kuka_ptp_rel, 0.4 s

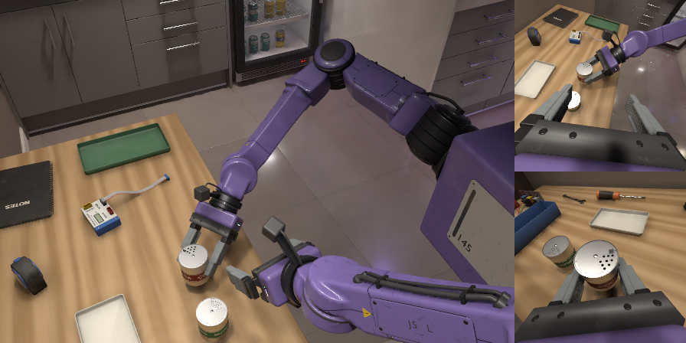R joints 121 78 35 110 132 14 -56, 562 -287 62, 64 55 -54, 64 -76 -1, 58. L joints 141 7 46 103 37 -17 103, 475 -145 217, 19 -78 -60, -97 -23 0, 94. Torso joints 679. Camera 631 266 829, -25 -69 -68, -94 35 0

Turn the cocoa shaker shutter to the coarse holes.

R: PTP_REL {A1 -10.50, A2 -0.25, A3 8.00, A4 -1.91, A5 3.29, A6 -2.90, A7 -3.05}
R: GRIP(47.9)
L: PTP_REL {A1 1.75, A2 0.80, A3 -0.57, A4 0.68, A5 0.30, A6 -1.38, A7 0.99}
